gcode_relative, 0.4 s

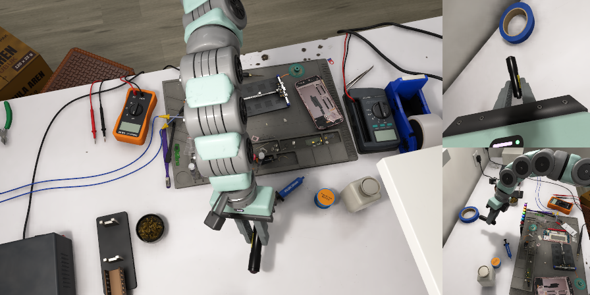R 763 15 77, 43 17 -89, -38 -86 -35, 21. Base. Camera 869 -82 864, -37 8 -93, 23 97 0

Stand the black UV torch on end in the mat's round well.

G91 G1 X-13.9 Y-23.1 Z11.8 A11.9 B2.3 C-10.1 S0.2
